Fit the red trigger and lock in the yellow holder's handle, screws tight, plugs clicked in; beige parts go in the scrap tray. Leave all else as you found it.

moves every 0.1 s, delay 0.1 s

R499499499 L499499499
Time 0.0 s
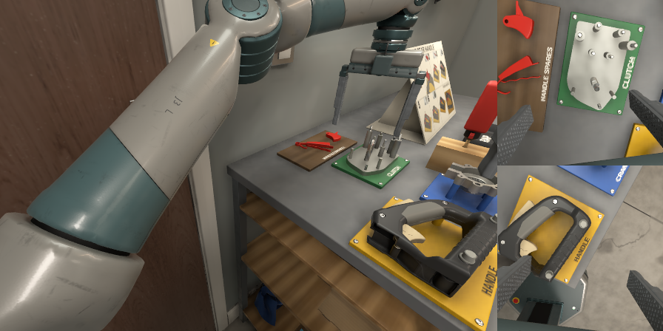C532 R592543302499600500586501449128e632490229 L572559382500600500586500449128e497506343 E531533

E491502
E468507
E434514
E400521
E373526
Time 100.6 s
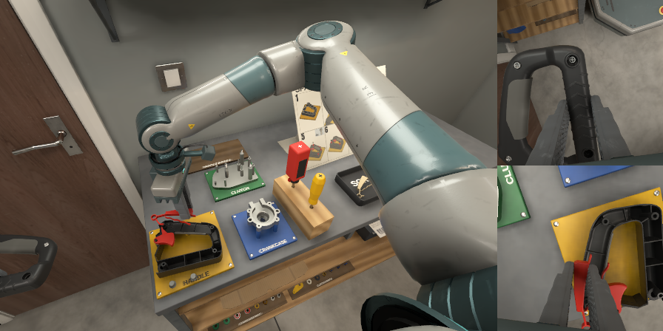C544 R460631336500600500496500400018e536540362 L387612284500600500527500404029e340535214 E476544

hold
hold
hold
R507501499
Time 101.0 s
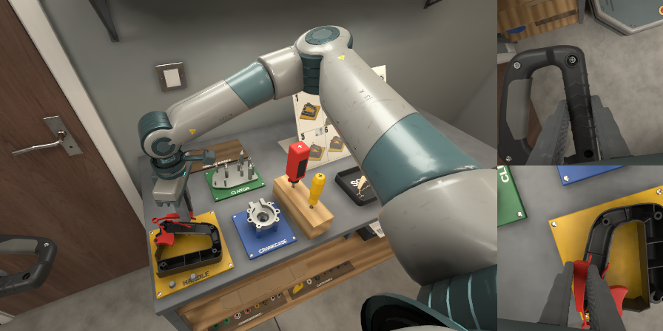C544 R460633336500600500496500400018e536541362 L387612284500600500527500404029e340535214 E476544

R512502499
R514505499
R512507499
R507508499
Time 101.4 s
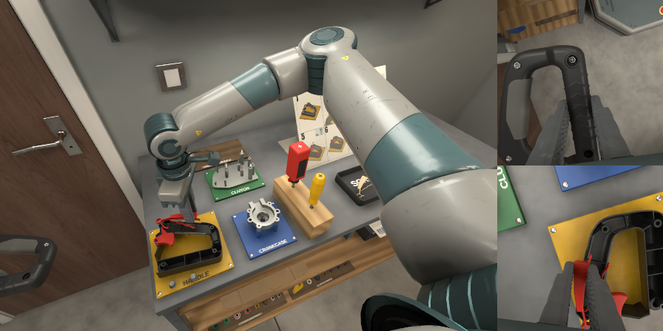C544 R463634336500600500496500400018e539541363 L387612284500600500527500404029e339535214 E476544

R503508499
hold
hold
hold
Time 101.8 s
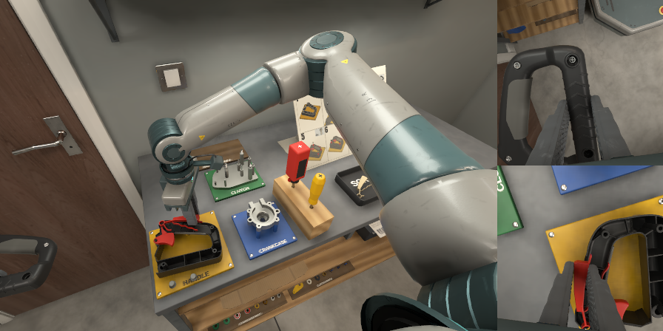C544 R463636336500600500496500400018e539543363 L387612284500600500527500404029e340535214 E476544

hold
R502500500
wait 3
R501501499
hold
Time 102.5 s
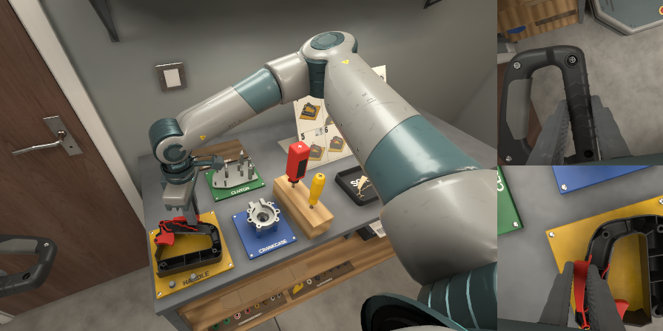C544 R463636336500600500496500400018e540543363 L387612284500600500527500404029e340535214 E476544

R502501499
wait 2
R502500500
hold
R501501500
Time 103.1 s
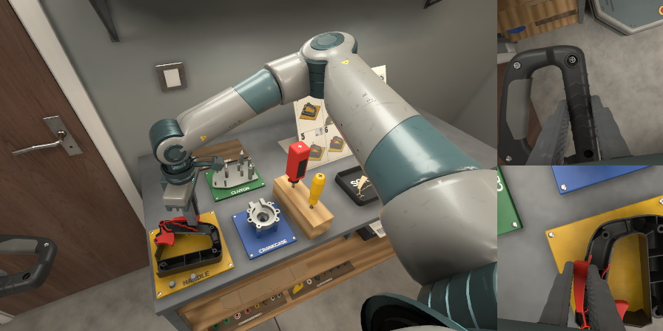C544 R463637336500600500496500400018e540543363 L387612284500600500527500404029e340535214 E476544

hold
hold
R501499499
hold
hold
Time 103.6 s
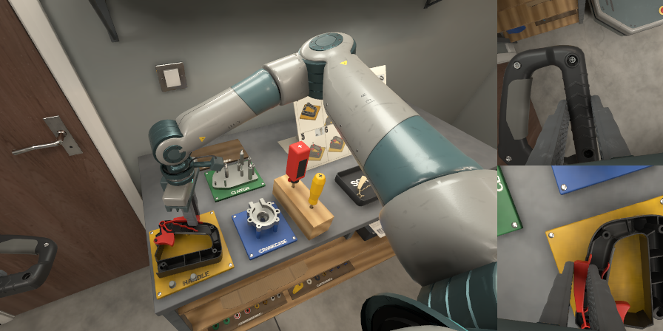C544 R463637336500600500496500400018e539544363 L387612284500600500527500404029e340535214 E476544

R501502500
R501504500
R501505499
R501502499
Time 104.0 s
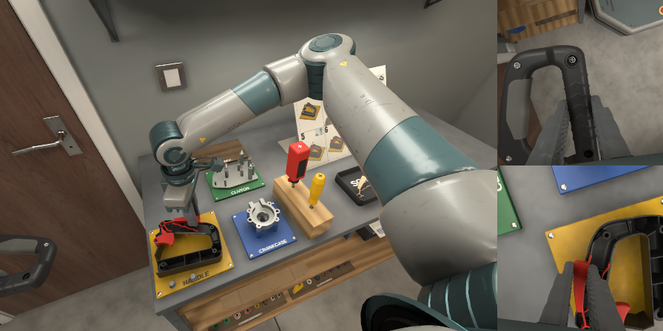C544 R463638336500600500496500400018e539544363 L387612284500600500527500404029e340535214 E476544

hold
hold
R501499499500500501510
R501499499500500500504
hold
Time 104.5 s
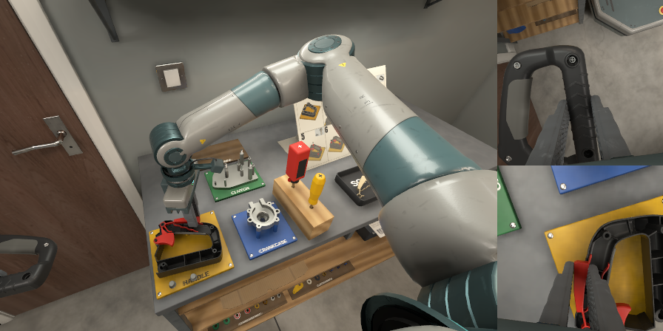C544 R463638336500600500496500400023e539545363 L387612284500600500527500404029e340535214 E476544

R502499500
hold
hold
R501498500 L504499500
R501493499 L514499504
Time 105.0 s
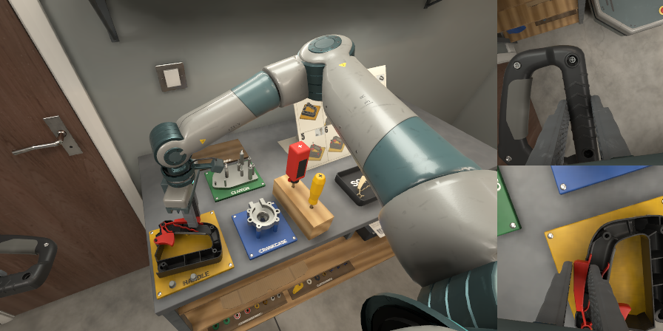C544 R463638336500600500496500400022e539544363 L387612284500600500527500404029e340535214 E476544

R502485499500499501500e502489499 L528499508
R509472500500495501500 L548499515
R518461503500488500507 L565499520
R535451505500477500500 L577500524e524480583
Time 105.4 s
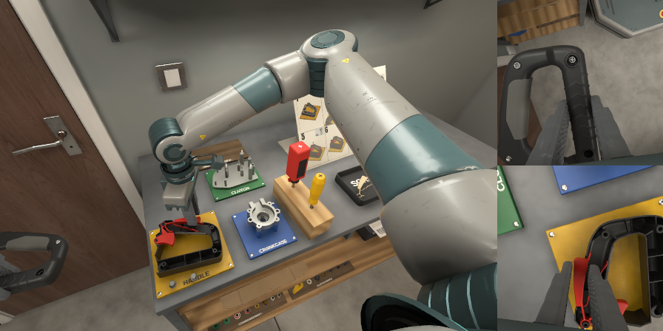C544 R465633336500600500498500400024e543539363 L397612287500600500527500404029e342532228 E476544

R550447508500466500508 L583500526e533480590
R562445509499458500500 L584501526e542481591
R568446510499453499523 L585501526e548486589
R570447509499451499500 L584503526e555490585
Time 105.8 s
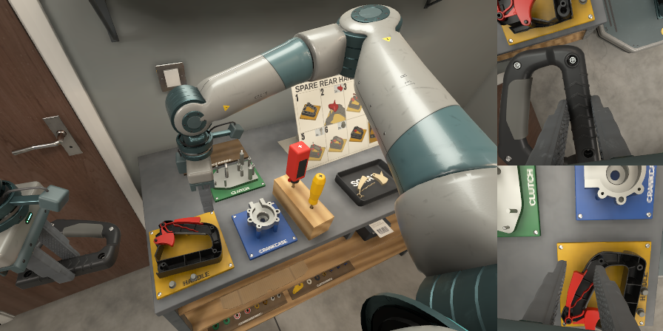C544 R480616339499600500535501406051e563529361 L422612295499600500527500404029e354525257 E476544

R571449510500450499535 L583505525e560495581
R572451510500449499500 L581508525501501499500e565500575
R573453510499449499524 L577512524e563505566
R575459510499448498500 L564518520e555512553
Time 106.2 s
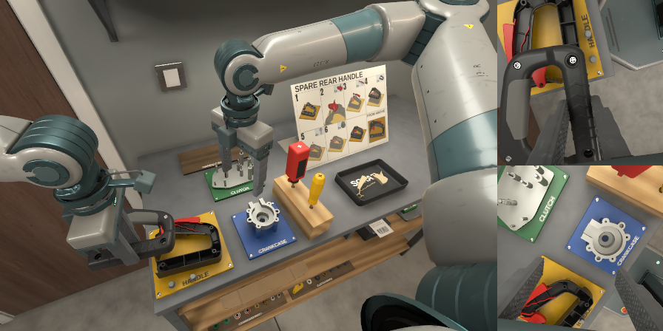C544 R502600343499600500580501440110e590526354 L449615304499600500526500403029e374524283 E476544

R575468510499448498506 L549523515e543517540
R571484512500448498500 L529525509e527519526
R564500513500450498500 L513524504
R549513514500455499500 L503517501
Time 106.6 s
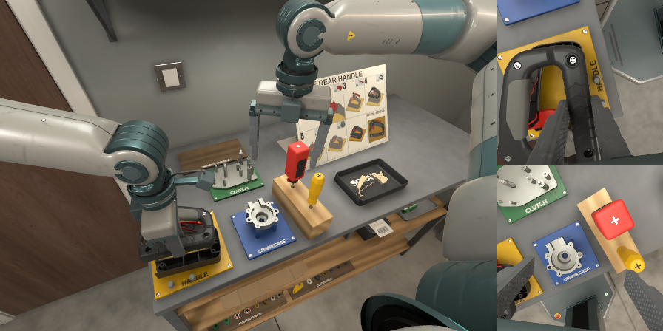C544 R526590347499600500600501495120e612531343 L464622309499600500526500403029e385529294 E476544

R535520514499461499500 L499509499
R520520512500469499500
R511517509500477499500 L499499499500500500500
R505510505501487499500
